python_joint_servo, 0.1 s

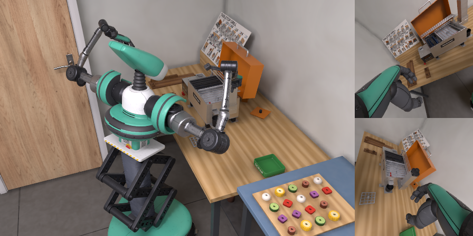R joints 98 106 -37 121 118 -95 6, 305 -369 401, 0 0 -100, 94 33 0, 38, tips 15 20 124, 24 73 125, 6 73 125, -10 40 66, -21 39 60. L joints 137 99 -71 120 112 -103 10, 311 367 402, 0 0 -100, -94 35 0, 45, tips 15 -17 124, 24 -77 126, 6 -77 125, -10 -41 66, -22 -39 60. Torso joints 205. Base. Camera -915 -1111 1265, 61 54 -58, 64 -76 -4
right.servo_j([1.715, 1.858, -0.650, 2.116, 2.066, -1.651, 0.111])
right.gripper.move(0.038)
right.move_thumb(0.015, 0.020, 0.124)
right.move_index(0.024, 0.073, 0.125)
right.move_middle(0.006, 0.073, 0.125)
right.move_ring(-0.010, 0.040, 0.066)
right.move_little(-0.021, 0.039, 0.060)
left.servo_j([2.386, 1.722, -1.234, 2.097, 1.957, -1.798, 0.175])
left.gripper.move(0.045)
left.move_thumb(0.015, -0.017, 0.124)
left.move_index(0.024, -0.077, 0.126)
left.move_middle(0.006, -0.077, 0.125)
left.move_ring(-0.010, -0.041, 0.066)
left.move_little(-0.022, -0.039, 0.060)
torso.move(0.205)
base.move(0.000, 0.000, 0.000)

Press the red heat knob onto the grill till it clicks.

right.servo_j([1.720, 1.868, -0.652, 2.118, 2.072, -1.650, 0.107])
right.move_ring(-0.010, 0.041, 0.066)
right.move_little(-0.022, 0.039, 0.060)
left.servo_j([2.390, 1.723, -1.229, 2.100, 1.961, -1.803, 0.179])
left.gripper.move(0.046)
left.move_middle(0.006, -0.078, 0.125)
left.move_little(-0.021, -0.039, 0.060)
base.move(0.012, 0.005, -0.074)
